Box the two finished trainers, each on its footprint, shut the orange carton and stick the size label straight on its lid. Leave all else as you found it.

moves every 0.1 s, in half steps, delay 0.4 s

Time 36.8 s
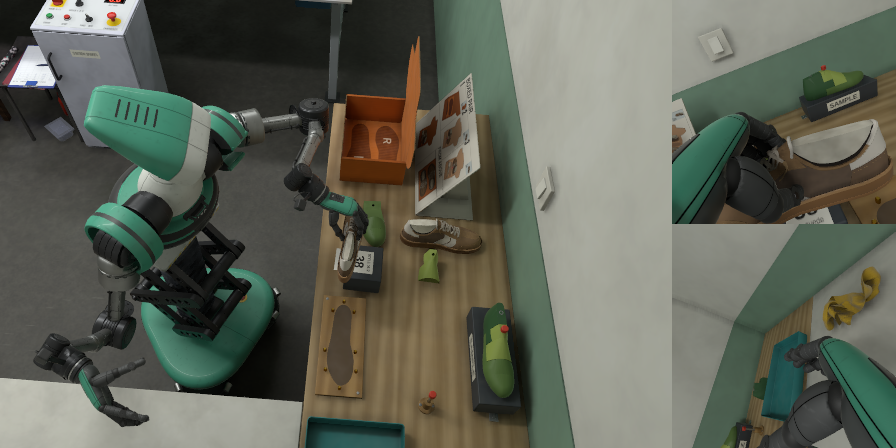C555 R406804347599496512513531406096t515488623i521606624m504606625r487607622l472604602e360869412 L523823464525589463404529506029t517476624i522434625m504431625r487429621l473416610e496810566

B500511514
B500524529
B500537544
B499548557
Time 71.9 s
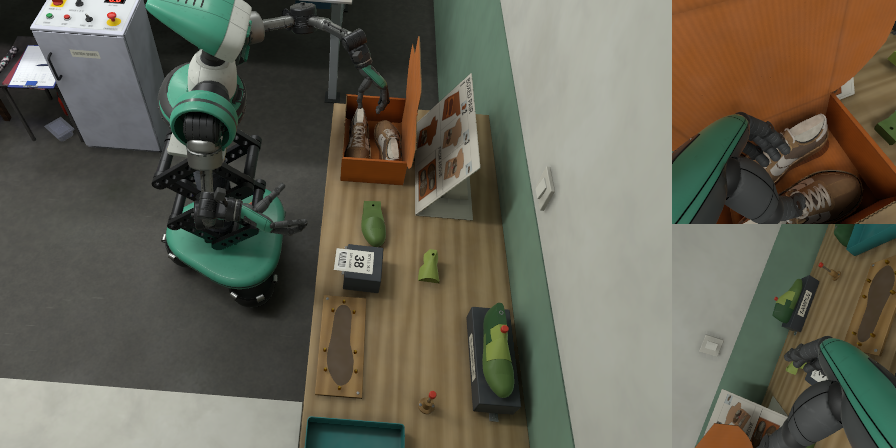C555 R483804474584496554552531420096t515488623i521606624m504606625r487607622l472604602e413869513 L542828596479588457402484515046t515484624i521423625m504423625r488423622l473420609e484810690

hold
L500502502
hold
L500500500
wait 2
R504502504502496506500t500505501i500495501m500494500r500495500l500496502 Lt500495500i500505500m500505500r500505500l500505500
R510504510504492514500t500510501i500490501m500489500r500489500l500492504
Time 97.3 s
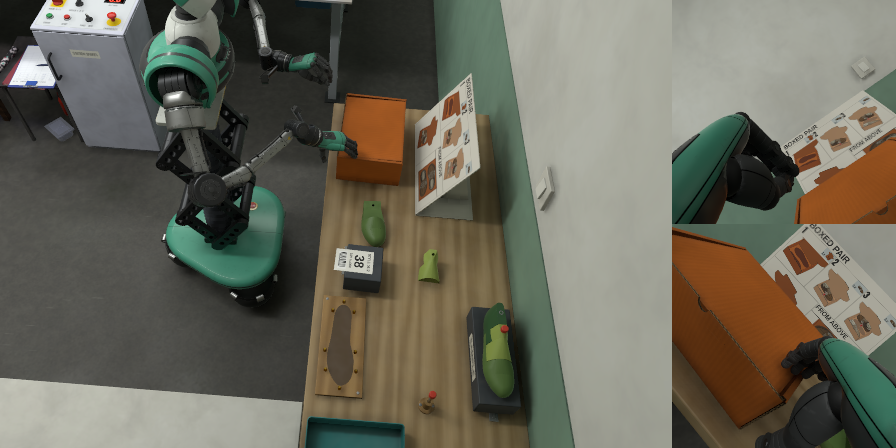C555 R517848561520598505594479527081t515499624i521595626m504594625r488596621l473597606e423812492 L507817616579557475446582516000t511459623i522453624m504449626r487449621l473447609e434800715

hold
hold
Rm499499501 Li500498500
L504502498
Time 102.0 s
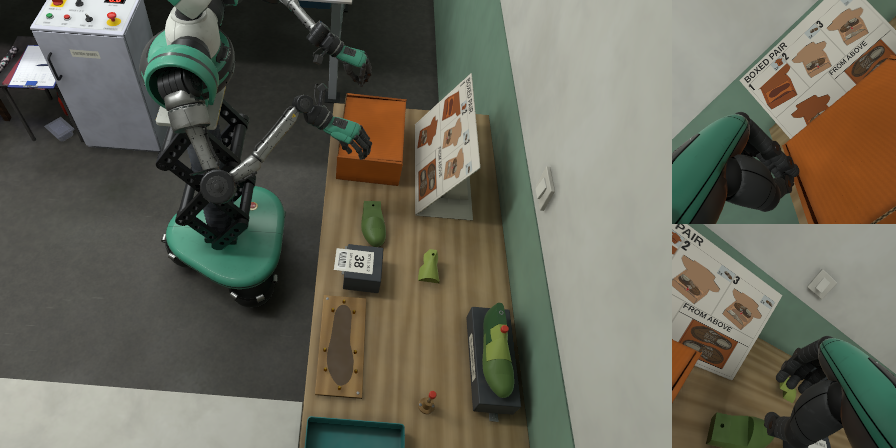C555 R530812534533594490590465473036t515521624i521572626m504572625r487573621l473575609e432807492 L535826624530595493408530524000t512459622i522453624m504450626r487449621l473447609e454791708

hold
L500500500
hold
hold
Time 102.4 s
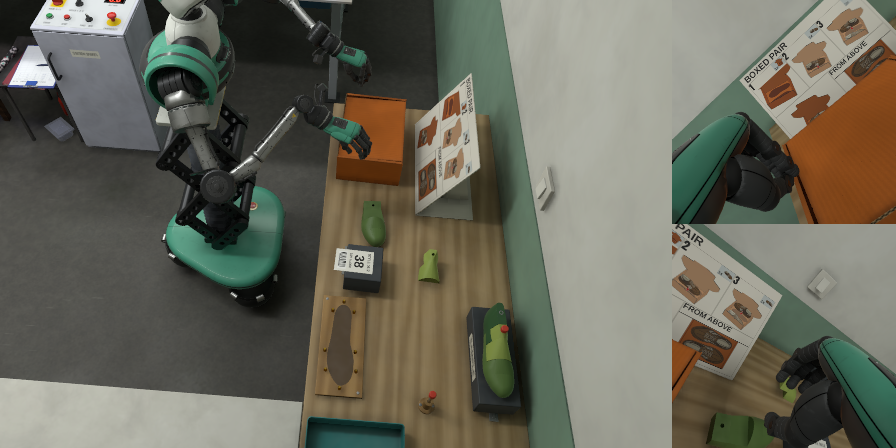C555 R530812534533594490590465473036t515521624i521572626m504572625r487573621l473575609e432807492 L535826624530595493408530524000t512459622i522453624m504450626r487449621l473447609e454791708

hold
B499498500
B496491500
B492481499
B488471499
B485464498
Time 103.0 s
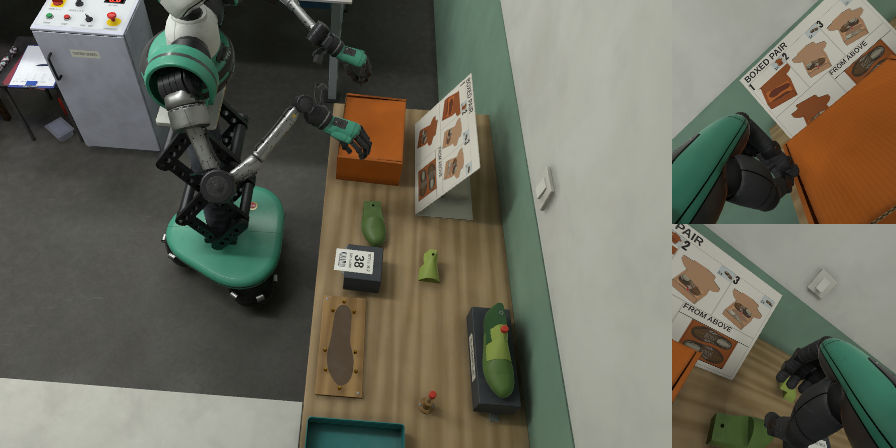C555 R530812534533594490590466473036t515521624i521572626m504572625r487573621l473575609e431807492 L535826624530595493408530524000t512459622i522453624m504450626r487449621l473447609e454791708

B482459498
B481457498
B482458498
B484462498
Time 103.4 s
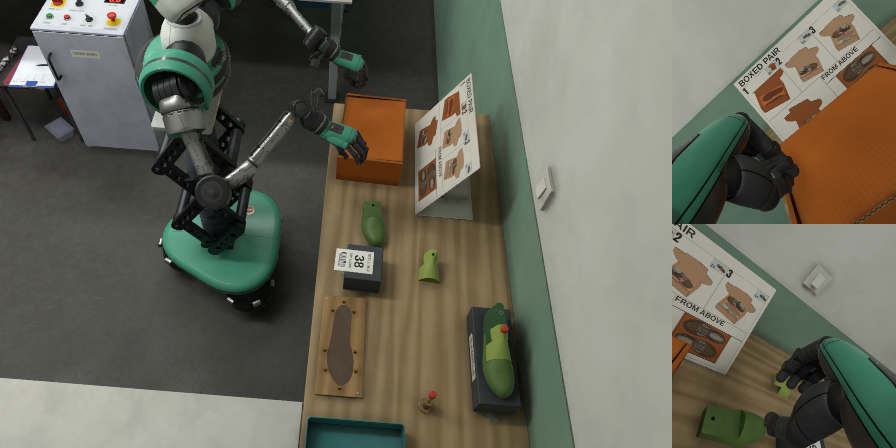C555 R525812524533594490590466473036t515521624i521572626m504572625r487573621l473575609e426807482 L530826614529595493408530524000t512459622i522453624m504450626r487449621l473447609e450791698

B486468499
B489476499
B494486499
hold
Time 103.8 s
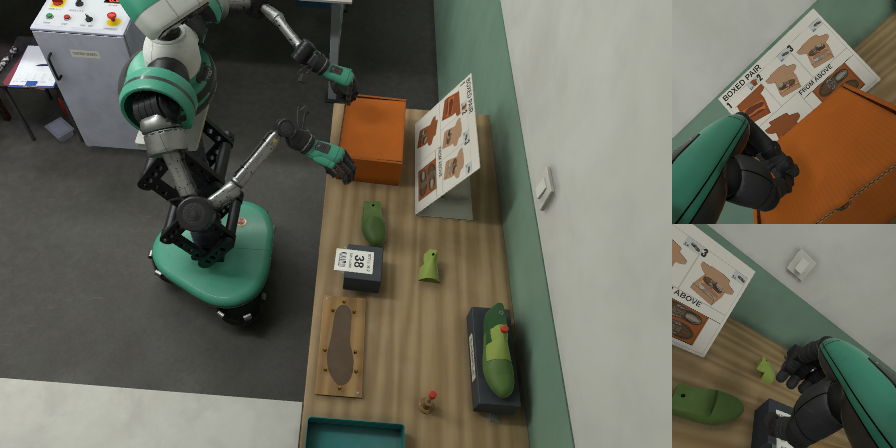C555 R516812506533594490590465473036t515521624i521572626m504572625r487573621l473575609e418807466 L522826597530595493408531524000t512459622i522453624m504450626r487449621l473447609e443791681

hold
hold
hold
hold
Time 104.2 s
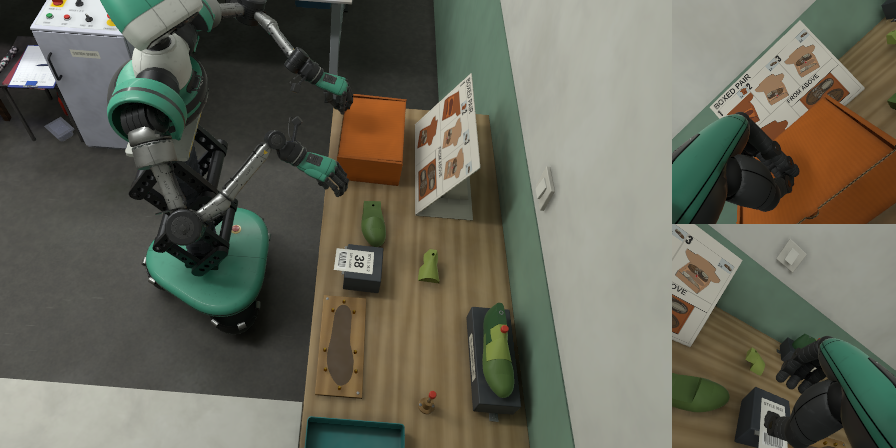C555 R512812499533594490590465472036t515521624i521572626m504572625r487573621l473575609e414807459 L519826589530595493408531525000t512459622i522453624m504450626r487449621l473447609e439791675

hold
hold
hold
hold
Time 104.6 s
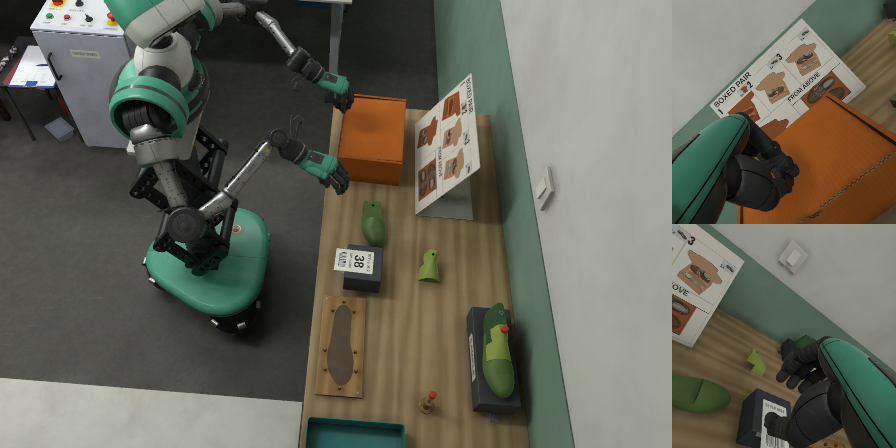C555 R513812500533594490590465472036t515521624i521572626m504572625r487573621l473575609e414807459 L519826591530595493408530525000t512459622i522453624m504450626r487449621l473447609e439791675

hold
R495510493499498496500
R494522487497496490500
R489542481496494483500
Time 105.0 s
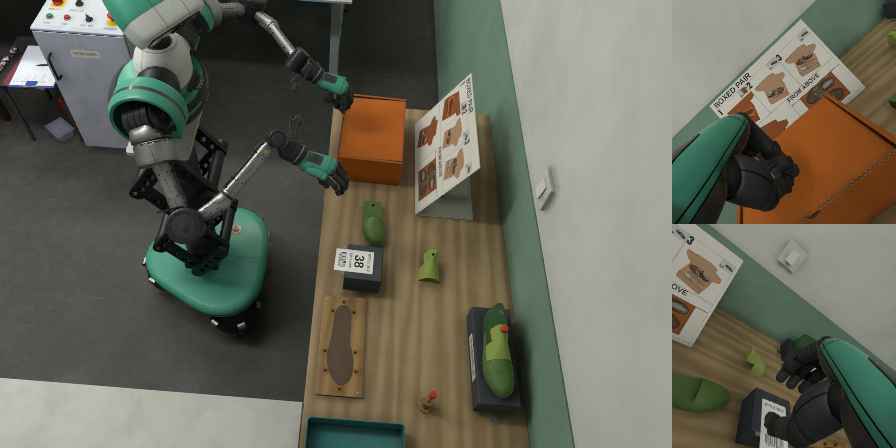C555 R513812500533594490590465472036t515521624i521572626m504572625r487573621l473575609e414807459 L519826591529595493408530524000t512459622i522453624m504450626r487449621l473447609e439791675

R485556472495492476500
R478574462494490467500
R473586455493486463500
R469588449493486463500
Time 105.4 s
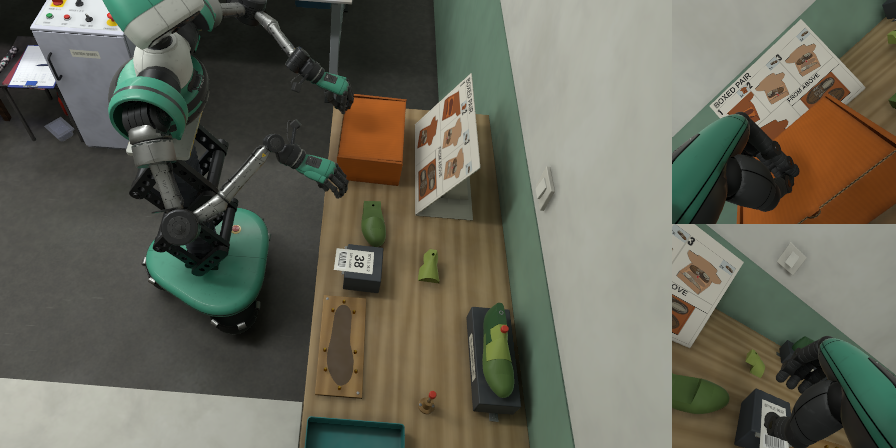C555 R512816498539591489588460475036t515521624i521572626m504572625r487573621l473575609e408807456 L519826590530595493408530525000t512459622i522453624m504450626r487449621l473447609e439791675

R464582442493488466500
R460574433496490471500e406510515
R458566427497492475500
R468556430497494482500
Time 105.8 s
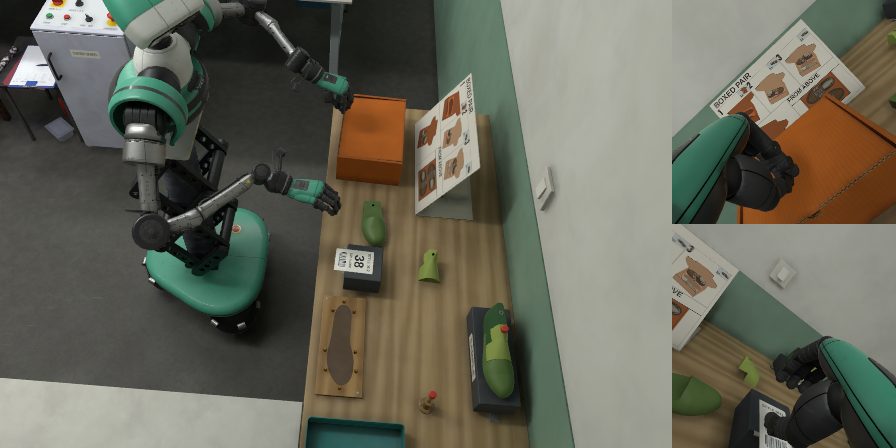C555 R508831489560579489578439484036t515521624i521572626m504572625r487573621l473575609e388804451 L519826590530595492408530525000t512459622i522453624m504450626r487449621l473447609e439791675

R479552436498496487500
R503546449499498491500
R519546465498500494500
R535534480499500496500
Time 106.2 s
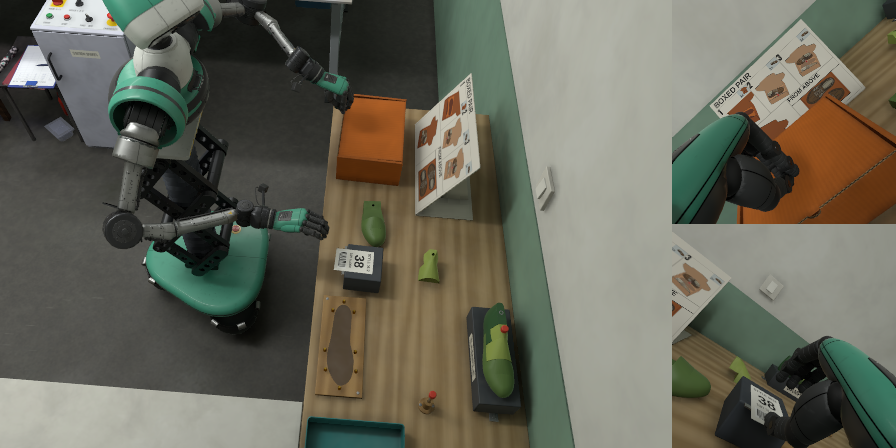C555 R500844476573568491568427491036t515521624i521572626m504572625r487573621l473575609e370808457 L519826590530595492408530525000t512459622i522453624m504450626r487449621l473447609e439791675

R537528491
R531518495500500500500
R520512498
R509506499
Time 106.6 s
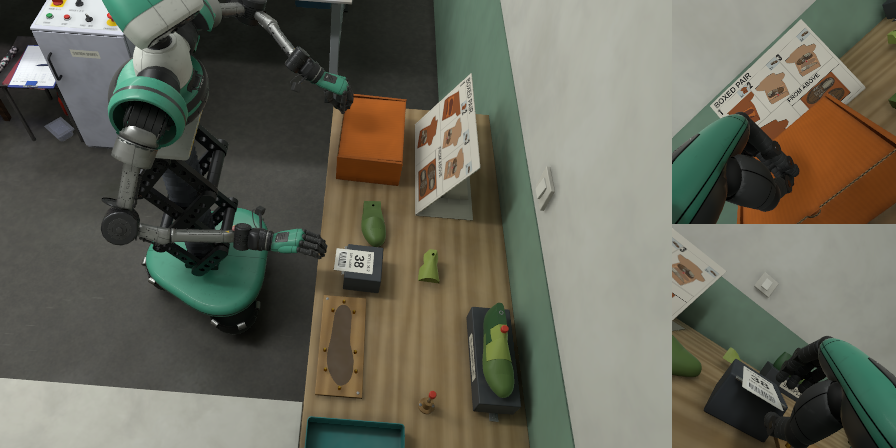C555 R502853468576565491564424493036t515521624i521572626m504572625r487573621l473575609e370817466 L519826590530595493408530525000t512459622i522453624m504450626r487449621l473447609e439791675

hold
hold
R500498500
hold
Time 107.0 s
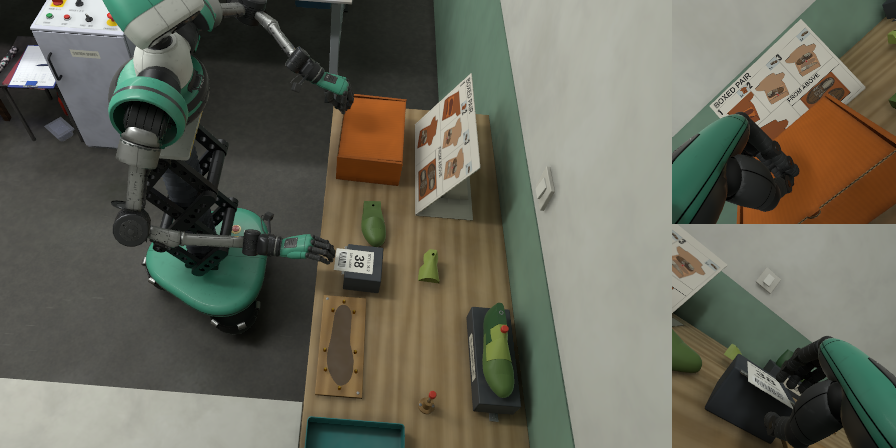C555 R507856467576565491564424492036t515521624i521572626m504572625r487573621l473575609e375819466 L519826590530595493408530525000t512459622i522453624m504450626r487449621l473447609e439791675

R504500499t500505501i500493500m500495500r500495500l500495500
R509502499
R520506498t500505500i500493500m500495500l500495500
R530506498t500506500i500493500m500494500r500495500l500495500
R534506496t500506500i500493500m500495500l500495500
R528502498t500505500i500493500m500494500r500495500l500495500
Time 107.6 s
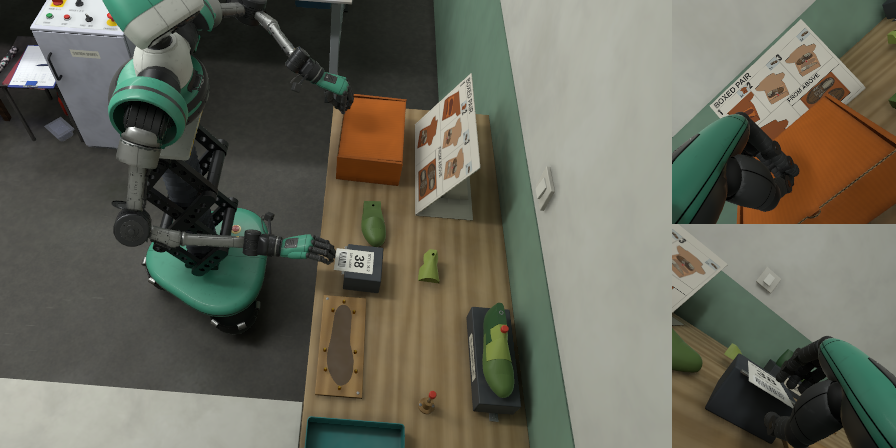C555 R508857467576565491564424492032t515523625i521569626m504570626r487571621l472572609e376819466 L519826590530595493408530525000t512459622i522453624m504450626r487449621l473447609e439791675

R518500497t500506500i500493500m500494500r500495500l500495500
Rt500506500i500493500m500494500r500495500l500495500
Rt500506499i500493499m500494499r500495500l500495500
Rt500506500m500494500r500495500l500495500
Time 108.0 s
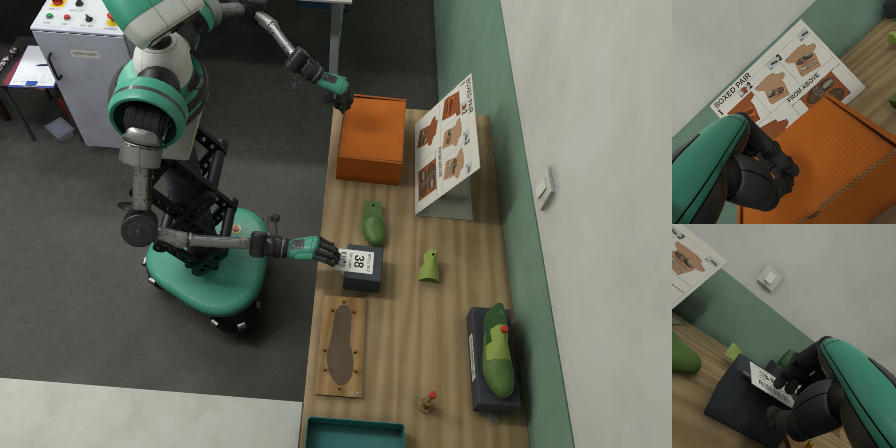C555 R513858467576565491564424492017t515530625i521560626m504563626r487565621l472566609e381821467 L519826590530595493408530525000t512459622i522453624m504450626r487449621l473447609e439791675

Rt500506500i500497499m500495500r500495500l500495500
Rt500504499m500495500r500495500l500495500
Rt501510496i500494498m500499498r500491500l500492500
Rr500492500
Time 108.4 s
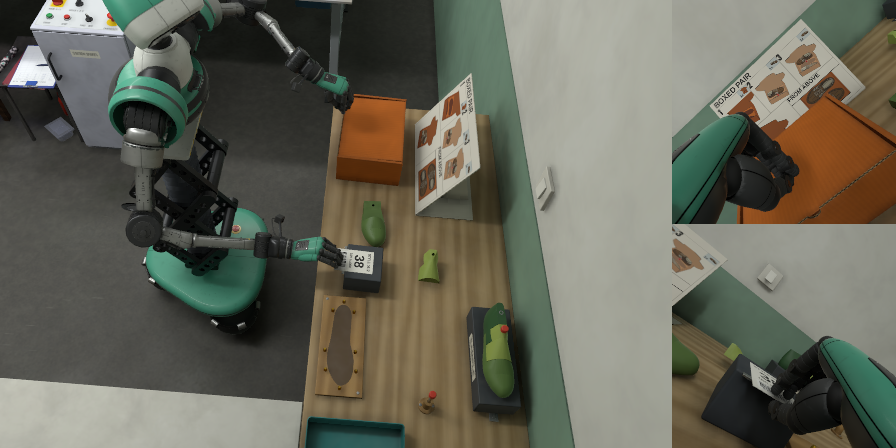C555 R515858467576565491564424492005t515535625i521554626m504556625r487559621l472560609e382821467 L519826590530595493408530525000t512459622i522453624m504450626r487449621l473447609e439791675

Rt501508497
Ri499494498r501498499
Rt500509497i499494498r501497499
Rt500510497i499493498m500499500
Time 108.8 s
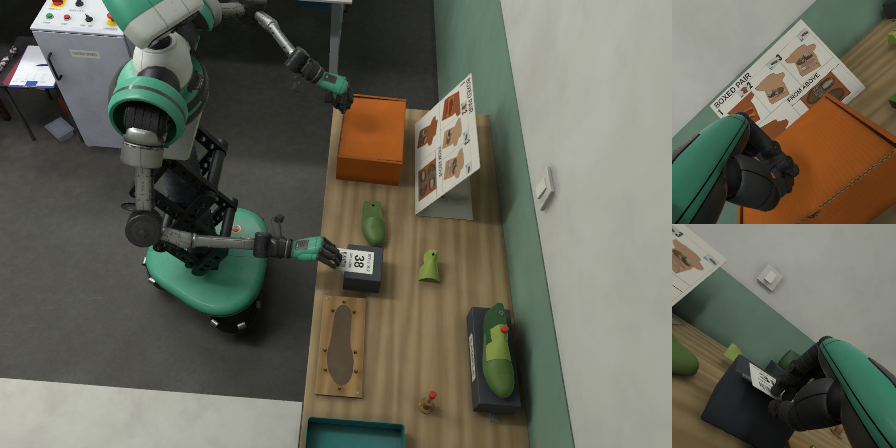C555 R515857467576565491564424493002t515537625i521553626m504554626r487552622l472553610e382821467 L519826591530595493408530525000t512459622i522453625m504450626r487449621l473447609e439791675

R500494500t500511496i499492497
R500486500t501513496l500499500 Lt501498500
R500472500t501514496i499491497m501498500r500497498
R500460500
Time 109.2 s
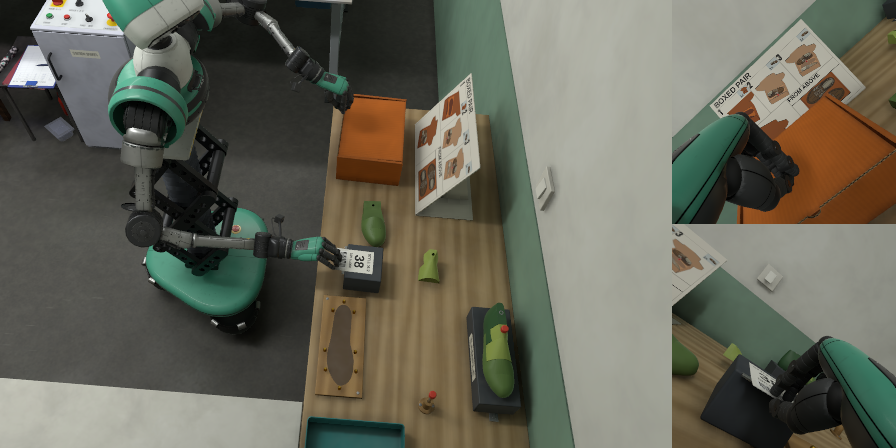C555 R515857467576565491564424493001t515537624i521552626m504553624r487550622l472550609e382821467 L519826590530595493408530525000t512459622i522453625m504450626r487449621l473447609e439791675

R497440500t501513495i500489496m500497499r501496498
R496426501t501513495i499488495r501499500
R498416501t502514495m500495498e506424422
R500416503t502515494m501495497e513416425
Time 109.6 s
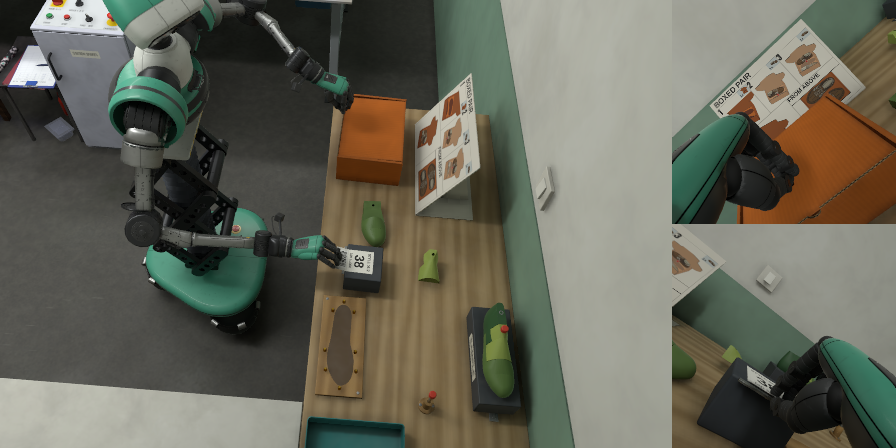C555 R515853467576565491564424492000t515540624i520551626m504553625r487548621l472549609e381821468 L519826590529595493408530525000t512459623i522453625m504450626r487449621l473447609e439791675

R501424502t503516494i500488495m501494497r500499500
R500434503t503517493i500486494
R500450500 Li500499500
R500464500t502519492m500494497r500499499
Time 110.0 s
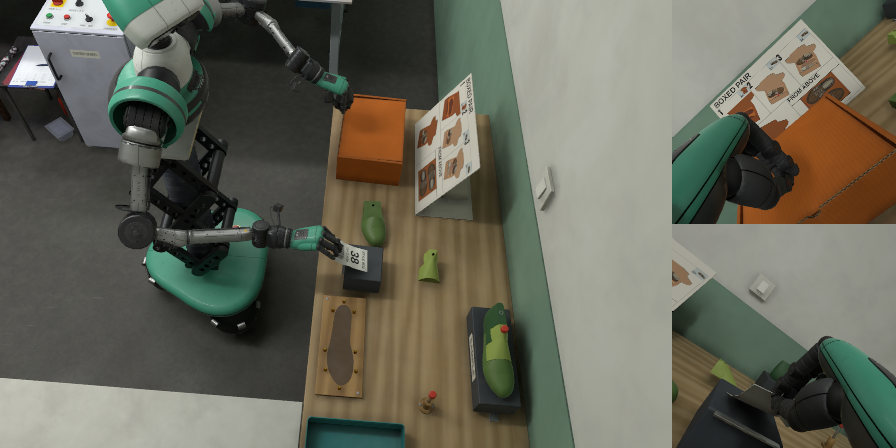C555 R515839466576564491564423493000t515541624i520550626m504553625r488547621l472549609e381809455 L519826590530595493408530525000t512459623i522453625m504450626r487449621l473447609e439791675

R500482500
Rt502521491i497485493m500493496
hold
Rt503523490i498483493m501492496
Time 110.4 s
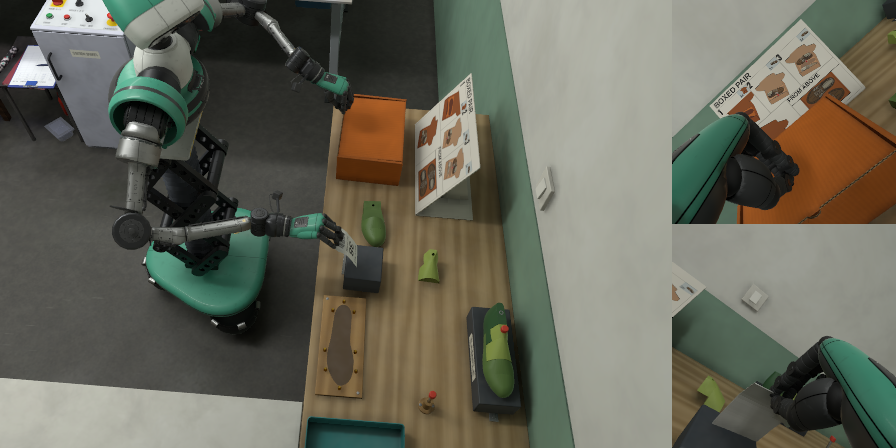C555 R515827467576564491564424493000t516541624i523550626m504552625r488546621l472549609e382800449 L519826590530595493408530525000t512459623i522453625m504450626r487449621l473447609e439791675

hold
Ri501482492 E508500
E531500
Li501498500 E565500
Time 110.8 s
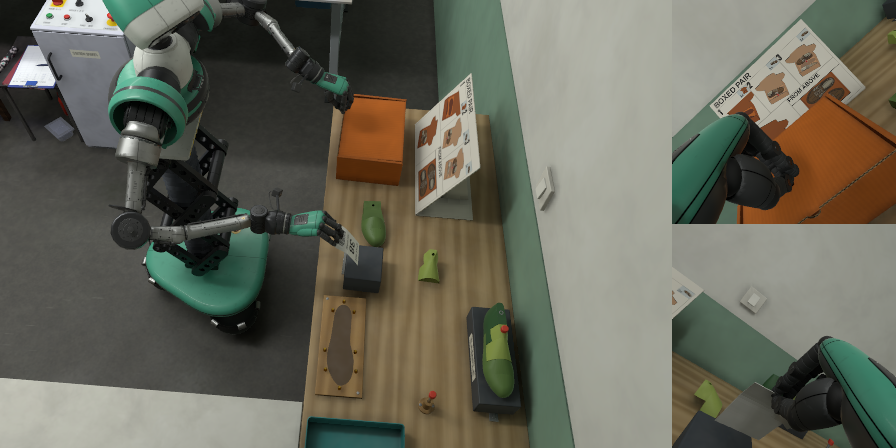C555 R515825467576564491564423493000t514541623i518551625m504552624r488545620l472549609e382799449 L519826590530595493408530525000t512459623i522453624m504450626r487449621l473447609e439791675

Li501497500 E599500
E624500
R500498500501500502500 E632500
Rm499491495 E622501
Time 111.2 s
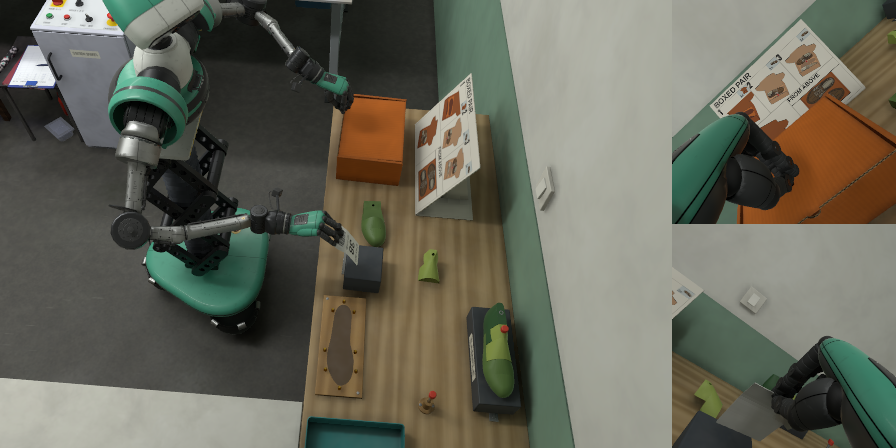C555 R515825467576564491564423493000t515541624i521550626m505552625r488545620l472549609e382799449 L519826590530595493408530525000t512459623i522453624m504450626r487449621l473447609e439791675

E595501
hold
Rt503522490
Rt504522489i498484492m502492495
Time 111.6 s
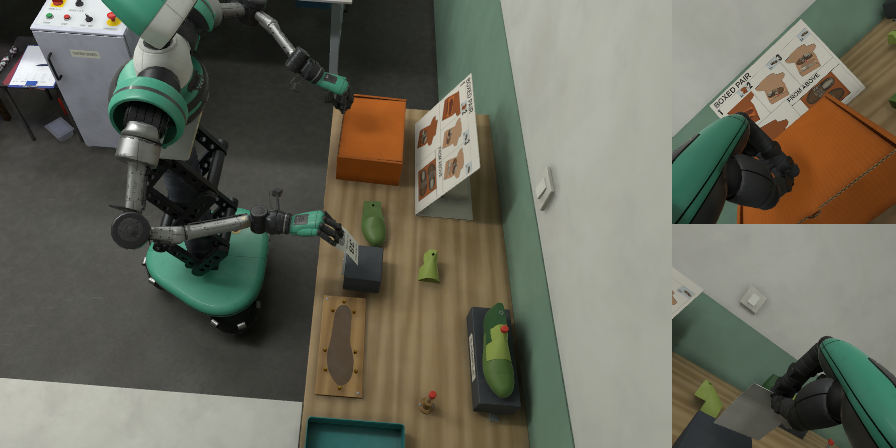C555 R515825467576565491564424492000t515541624i521550626m505552625r488545620l472549609e383798448 L519826590530595493408530525000t512459623i522453624m504450626r487449621l473447609e439791675

Rt504521489i498485492
Rt504522490i498484493
Rt503521490 Lt501499499
hold
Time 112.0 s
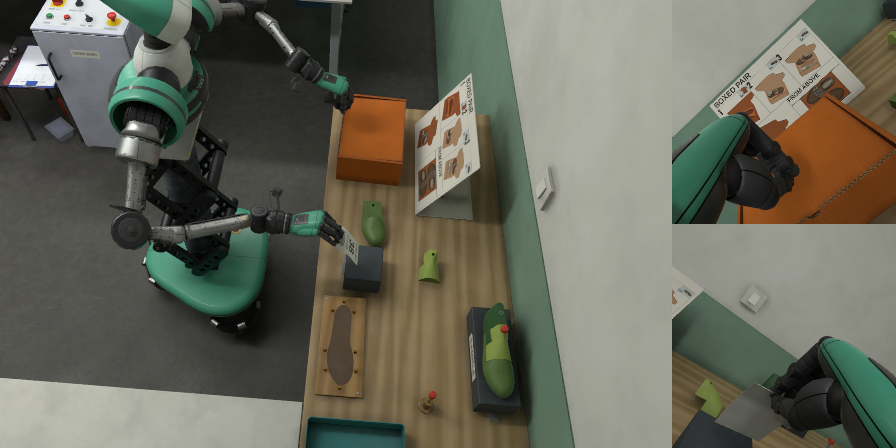C555 R515825467576565491565424492000t515541624i521550626m503552624r488545620l472549609e383798448 L519826590530595493408530525000t512459623i522453624m504450626r487449621l473447609e439791675

R499500504 L502498502
R499500514 L509492506500502500500
R501498529 L518484511
R505496550t503522491 L531476520500506500500
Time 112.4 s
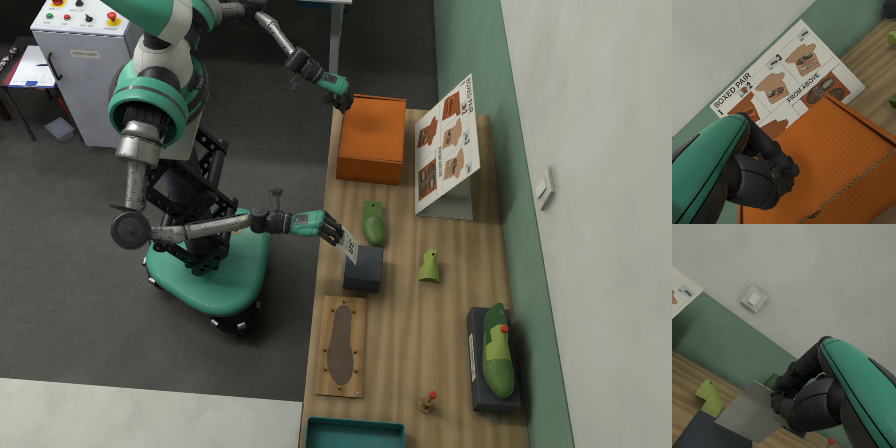C555 R515825467576565491565424492000t516541623i522550626m504551624r488545620l472549609e383798448 L519826590530595493408530525000t512459622i522453624m504450626r487449621l473447609e439791675

R508494569498500498500i497483492e525520511 L544466528498508498500
R508492591e533534520 L558456539498510498500
R510492603e537546531 L567448543498512498500
R510492612500500498500e541558542 L571446545498512498500
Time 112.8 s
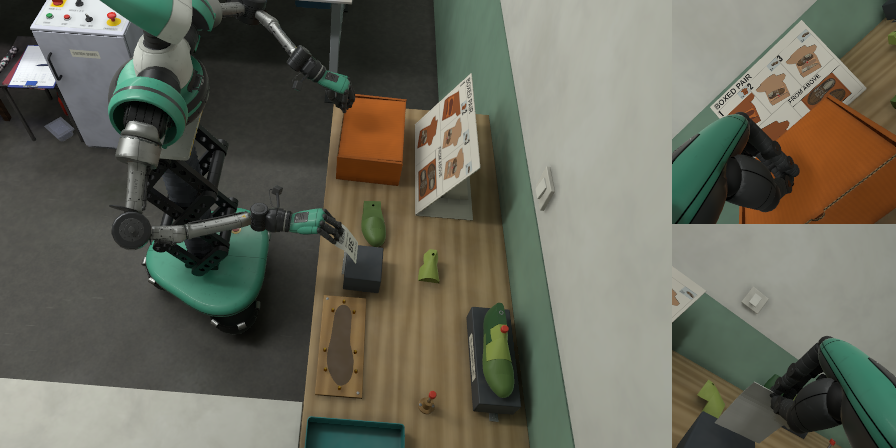C555 R515825470576565491564424492000t516541623i522550626m504551624r488545620l472549609e384800449 L522824592529595492408530526000t512459622i522453624m504450626r487449621l473447609e440790676

R512490614e544560551 L573444546498512498500
R510492614500500498500e547562557 L573446548498512498500
R512490614501500496500e547558565 L571446545499512496500
R512492614e548554572 L567454545499514496500
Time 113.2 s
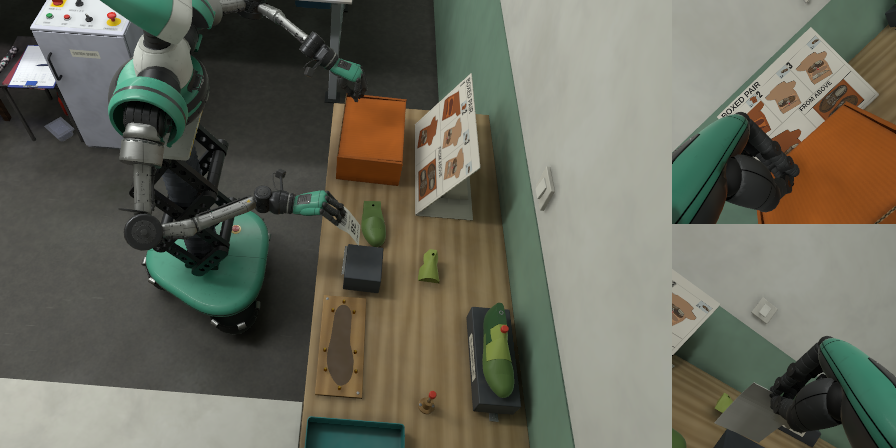C555 R518823491576564491563423493000t516540624i522549625m504551624r488545620l472549609e392808454 L535814600530595489411532533000t512459622i522453624m504450626r487449621l473447609e442784676

R514490612501500496500e549548578 L562460542499514496500
R518496611501500496500 L550478536498516498500
R522498612499500494500 L538500527498518498500
R527500611499498494500 L527520521499520496500i500498500
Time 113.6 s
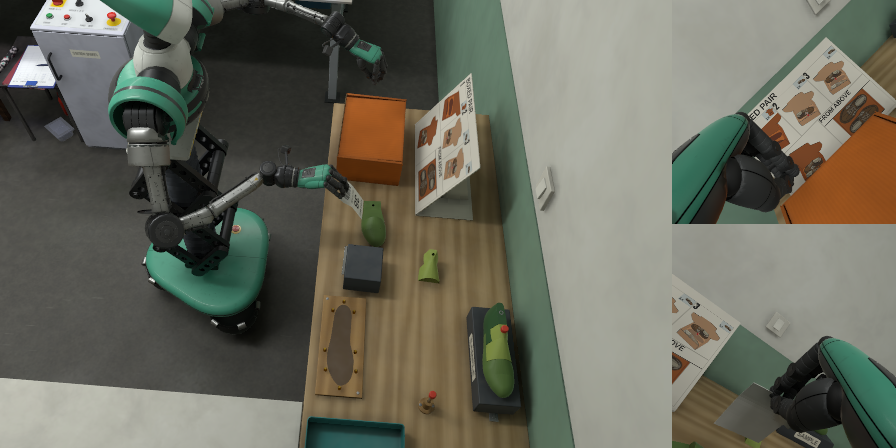C555 R521822515578562490562422493000t516540624i522549625m504551624r488545620l472549609e401820467 L550804609530594486415534541000t512459622i522453624m504450626r487449621l473447609e446779674

R529500609499500492500t504523491m500491495e549518588 L517538517499522496500
R531502609499500492500 L510546514499524496500t502498500
R533502612499500492500 L506552511499524496500
R533504610499500492500 L506552509499524496500
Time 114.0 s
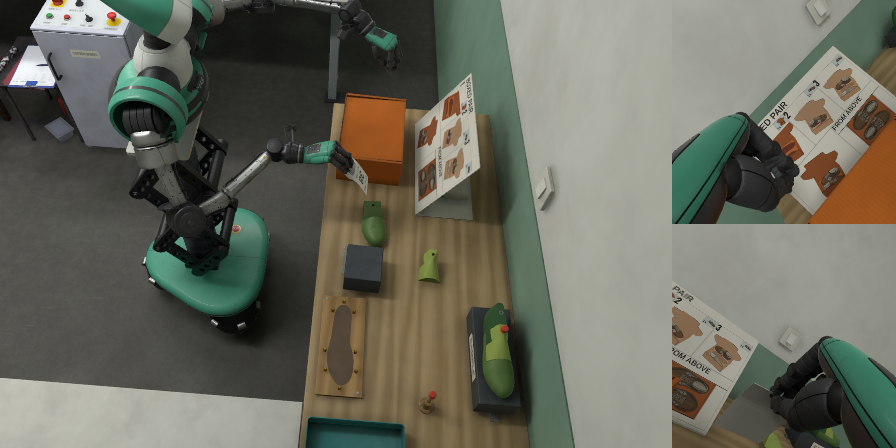C555 R525821534579560490559420493000t516540624i522549625m504551624r488545620l472549609e411828485 L558802614530594481420535549000t512459622i522453624m504450626r487449621l473447609e450779670

R533502610499500492500 L508552512498524498500
R533504610499498492500e547480588 L508552512498524498500
R533504608499498492500e552468583 L508552512496524497500
R530508603499500492500e562452572 L506550509496522497500
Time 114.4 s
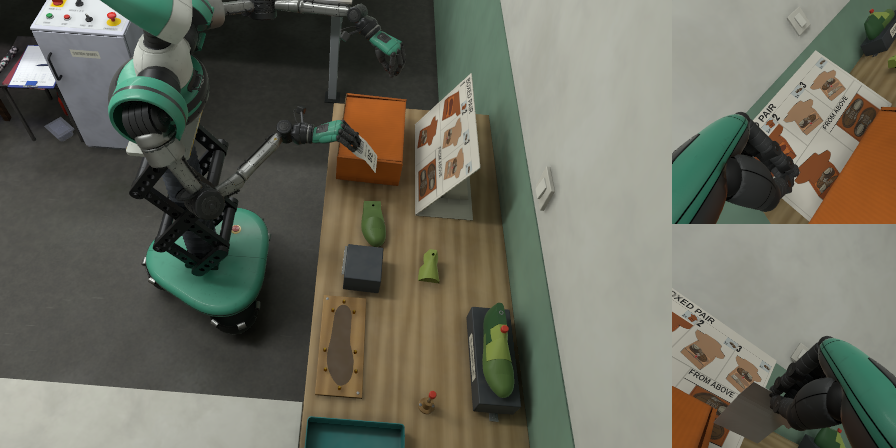C555 R532821556582556489555417493000t516541624i522550626m503551624r488545620l472549609e421829503 L560811616529593475430538561000t512459623i522454624m504450626r487449621l473447609e451784666

R528512594501500492500e563442564 L506544509498520498500
R523520575501500494500e555442555 L507534507498516498500
R514530555e538452548 L503526505498514498500t501498499i501497500
R504536533t502522490i497482491e521468532 L500514500
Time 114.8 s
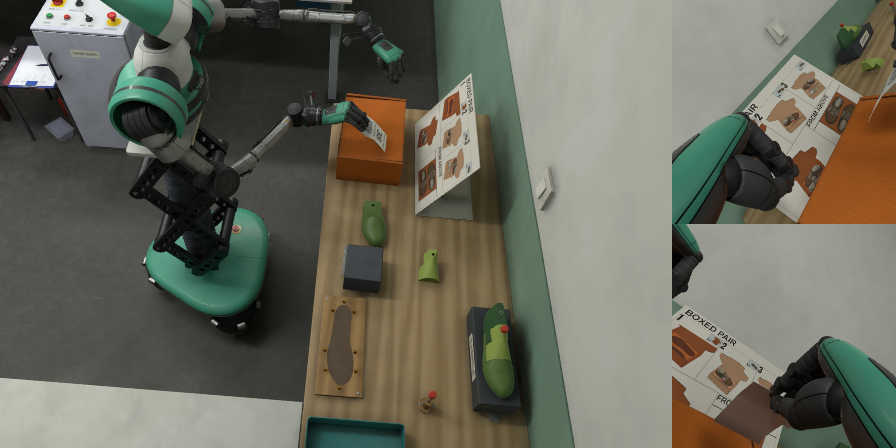C555 R539822578586551489550414494000t516540624i522550626m502551624r488545620l472549609e432823520 L562822618525591469442540570000t512459623i522454624m504450626r487449621l473447609e455788658

R493540517500498500500e511484520 L498508500500504500500
R484542507e505492507 Lt501499500
R479540504e502496502
R477538502e502498498
